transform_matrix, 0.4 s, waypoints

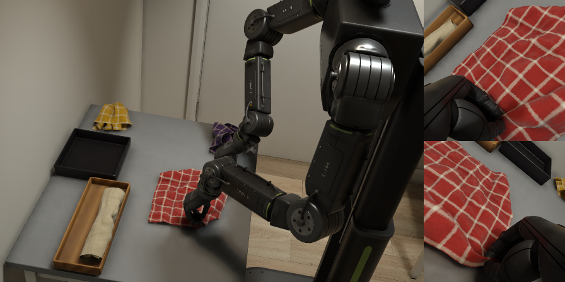R 301 -103 24, -18 9 -98, 98 -7 -18, 0, tips 14 37 102, 18 48 104, 3 49 104, -11 45 102, -23 46 92. L 346 90 29, -33 -5 -94, -94 6 33, 0, tips 13 -37 102, 17 -48 105, 4 -48 105, -11 -44 102, -23 -45 92. Base. Camera 286 1093 1111, 5 -78 -63, -98 -15 11
right matrix: 0.081 0.981 -0.176 0.301 0.994 -0.066 0.090 -0.103 0.077 -0.182 -0.980 0.024; gripper: 0.000; thumb: 0.014 0.037 0.102; index: 0.018 0.048 0.104; middle: 0.003 0.049 0.104; ring: -0.011 0.045 0.102; little: -0.023 0.046 0.092
left matrix: -0.043 -0.942 -0.332 0.346 -0.997 0.062 -0.045 0.090 0.063 0.329 -0.942 0.029; gripper: 0.000; thumb: 0.013 -0.037 0.102; index: 0.017 -0.048 0.105; middle: 0.004 -0.048 0.105; ring: -0.011 -0.044 0.102; little: -0.023 -0.045 0.092
base: 0.000 0.000 0.000

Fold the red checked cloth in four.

right matrix: 0.080 0.982 -0.170 0.302 0.994 -0.066 0.088 -0.103 0.075 -0.176 -0.982 0.020; thumb: 0.015 0.049 0.097; index: 0.017 0.040 0.101; middle: 0.003 0.046 0.103
left matrix: -0.044 -0.946 -0.322 0.348 -0.997 0.062 -0.046 0.090 0.064 0.319 -0.946 0.022; thumb: 0.014 -0.050 0.096; index: 0.017 -0.039 0.101; middle: 0.004 -0.044 0.103
base: -0.001 0.000 0.000
